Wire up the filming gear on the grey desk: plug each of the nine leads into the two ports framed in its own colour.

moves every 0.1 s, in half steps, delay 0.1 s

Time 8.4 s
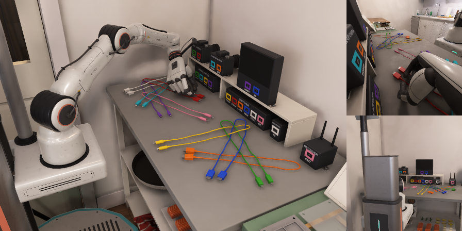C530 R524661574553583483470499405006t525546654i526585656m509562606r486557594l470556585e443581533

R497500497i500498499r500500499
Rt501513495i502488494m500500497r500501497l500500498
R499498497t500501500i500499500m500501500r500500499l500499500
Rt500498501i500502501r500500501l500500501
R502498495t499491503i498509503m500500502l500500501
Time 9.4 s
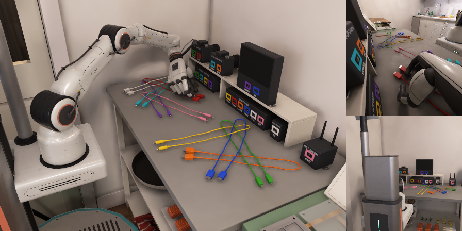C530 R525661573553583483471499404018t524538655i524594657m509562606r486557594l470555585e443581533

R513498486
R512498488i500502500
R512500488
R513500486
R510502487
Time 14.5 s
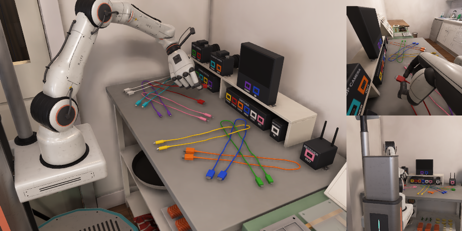C530 R530642551556583502503500400005t524547654i525583657m509564589r485561579l469560572e433550510

R520508426497466501500
R530516428498466499500
R548524438500466500500
R562532449499468502500
R566530471497478501500
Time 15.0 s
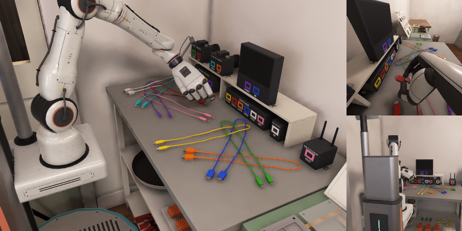C530 R538647535551584520535500406005t524547654i526583657m509564589r485561579l469560572e426540492

R562524489498488499500
R551514503
R538508508
R521502507
R508500501t504529484i505472482
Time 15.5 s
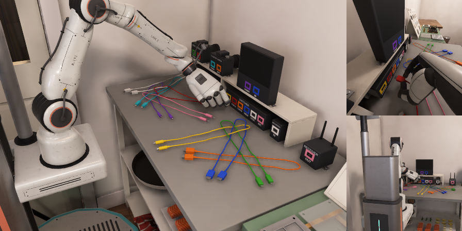C530 R552652534549584523543500410005t524547654i526583657m509564589r485561579l469560572e434543493

Rt504526486i505475484r500501499
R501498498501500498500t504522488i504478487m500501499r500502498l500501499
Rt503518491i503482490m500501497r500502497l500501498
Rt502514494i503486493m500501498r500501498
Rm500499500l500499500
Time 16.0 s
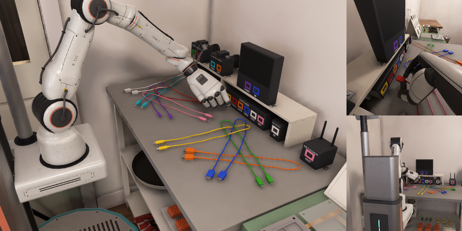C530 R552653534550584523543499410006t524547654i525583657m509565587r486562578l468561571e435543494

R505502502500498500500m500499502r500500501l501499501
R515506507500494500500
R516506507
R513502506500498500500t502515493i502485492m500500501r500500501l501500501
R511498505t502514494i502486493
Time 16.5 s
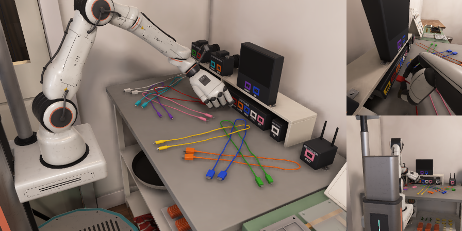C530 R555654536549584524545499411005t524547655i526583657m509564588r486562578l469560571e437545495

R508496501
R507498499
R507498499
Rt503517492i503484491
Rt504520490i504481489
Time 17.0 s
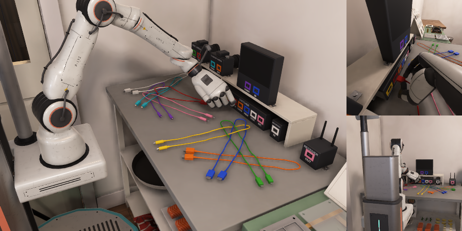C530 R557654536549584524546499411005t523547654i526583657m509564589r486562579l469560572e438546495

Rt504524488i504478487
Rt505526487i505475485
R503498503t505528485i503472482
Rt506529484i503471481
hold
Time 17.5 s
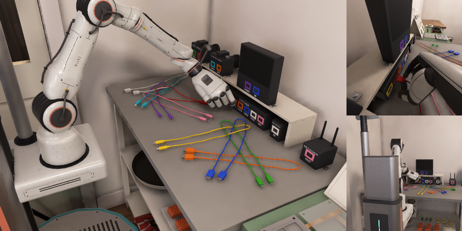C530 R557654536549584524545499411005t523548654i525584657m509564589r486562579l469560572e438546495

hold
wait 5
R505498502
R507498503502502496500
R509498504502504496500
R508500506502504496500
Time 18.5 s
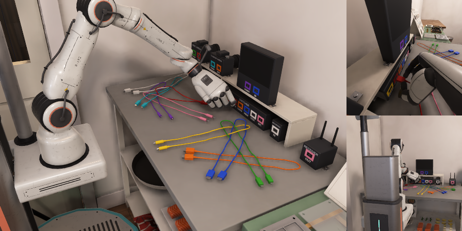C530 R557654536550583524545499411005t523548654i525584657m509564589r486562579l469560572e439546496

R510498507
R513498506
hold
hold
hold
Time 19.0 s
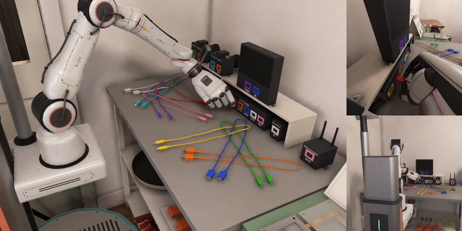C530 R558654537552582524543499410005t522548654i525584657m509564589r486562579l469560572e439547497

R511498505504500495500
R510500507506500492500
R512496508499500502500
R512492508492498514500
R512494508498498504500
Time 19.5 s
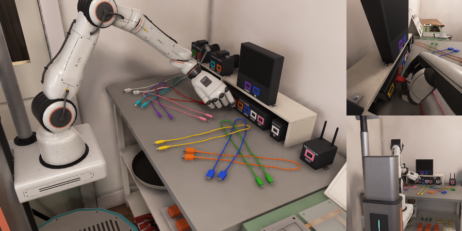C530 R558654537552582524542499409005t522548654i525584657m509564589r486562579l469560572e439547497

R510502507505498489500
R509500504501500498500
R507494503495500511500
R507496503497500507500
R505500502502498496500
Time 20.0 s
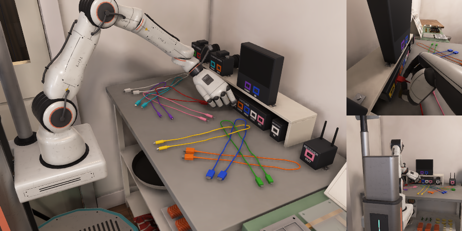C530 R559654537550584523543499410005t522548654i525584657m509564589r486562579l469560572e440547497

hold
hold
hold
R506500505499500502500
R510498507498498504500
R513498506498498505500
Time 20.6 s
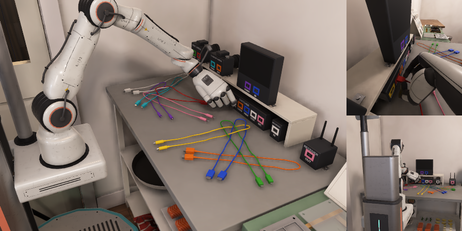C530 R559654537551583524543499410005t522548654i525584657m509564589r486562579l469560572e440547497

R513498506498498505500
R512498508
R512498508
hold
hold
R507498503
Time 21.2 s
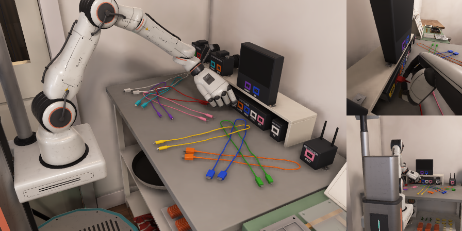C530 R559654537548585523543499410005t521548654i525584657m509564589r486562579l469560572e440547497

R502498501
R498498499
R499498497
R499498497
hold
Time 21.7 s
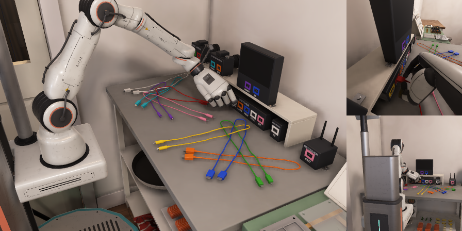C530 R559654537548584523544499410005t522548654i525584657m509564589r486562579l469560572e440547496

hold
Rt503516493i503484492
Rt499500500i500499500
Rt500499500i500501500
Rt500498500i500502500
R498500499t501498500i500502500
Rt501497500i500503500
Rt501492501i499509499m500498506r500497504l501498504
Rt501494500i499507499m500497510r500498504l500498504
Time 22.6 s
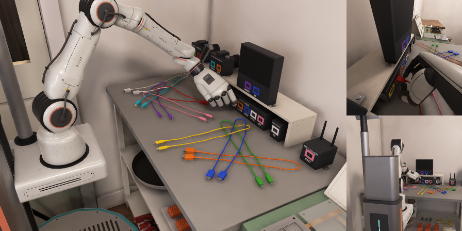C530 R559654537548585523544499410010t522544654i525587658m509564589r486562579l469560572e440547496

Rt501498500m500497511r500497509l501497508
Rm500500509r500499505l500499505
R495490496t501501500i500499500m500501506l500500505
R488474492500502500500m500501504r500500503l501500502
R481462485502508501500l501500502
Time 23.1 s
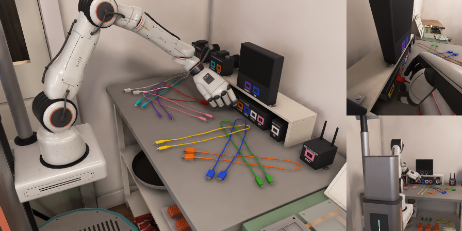C530 R558653536548585523544499410016t523540655i524593657m509562603r486558588l469557581e439546496

R474458475501516503500m500500502r500500503l501500502
R474466466501524503500r500500503l500500502
R477474463503532503500l500499502
R481480459505538504500r500499502
R488482455505538504500r500499502l501499501
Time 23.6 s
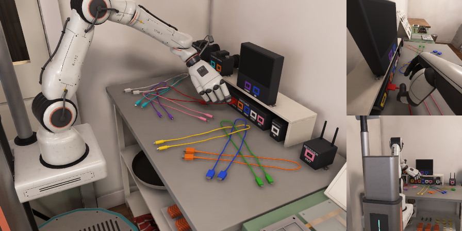C530 R552644529550585514524502403016t524540655i524593657m509562606r486558592l469556584e435543493

R492486450503538503500
R495488447503540503500
R499488445503540503500
R502490442503538503500
R506492439503536503500
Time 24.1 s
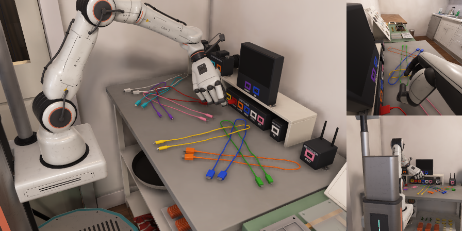C530 R551640514551586499489506401016t524540655i524593657m509562606r486557594l470555585e439545494

R506494434503538503500
R506494433503538503500
R508494429504540502500
R511496426504538502500
R510498424504538502500
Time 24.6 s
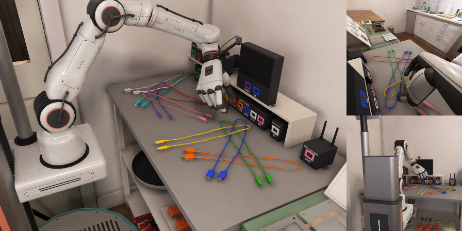C530 R552638496546588485455508411016t524540655i524593657m509562606r486557594l470555585e446549491

R512498420504538502500
R513500414503538503500
R513502409503538503500
R514506405502536501500
R514508401503536499500
